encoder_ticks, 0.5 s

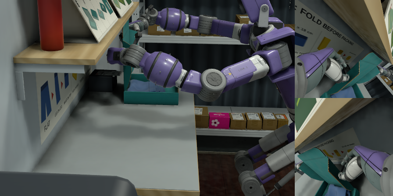R joints 128 47 -83 56 -37 55 -169, 695 -192 220, -10 89 -45, 99 11 -1, 25, tips 15 26 124, 21 67 125, 4 67 126, -12 68 122. L joints 105 35 -38 60 112 -62 25, 694 129 220, -15 -94 -31, -99 16 0, 25, tips 15 -27 124, 21 -67 126, 4 -67 125, -12 -67 122. Torso joints 277. Base. Camera 468 1906 655, 6 -94 -33, -100 -7 1
3505,2582,1104,2690,1625,2671,124,25,15,26,124,21,67,125,4,67,126,-12,68,122,3242,2446,1613,2734,3320,1341,2329,25,15,-27,124,21,-67,126,4,-67,125,-12,-67,122,277,0,0,2048

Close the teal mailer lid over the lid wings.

3505,2578,1101,2716,1615,2645,144,25,15,27,125,21,66,125,4,67,126,-12,67,122,3237,2437,1606,2758,3305,1363,2352,25,15,-27,124,21,-67,126,4,-67,125,-12,-67,122,277,0,0,2048
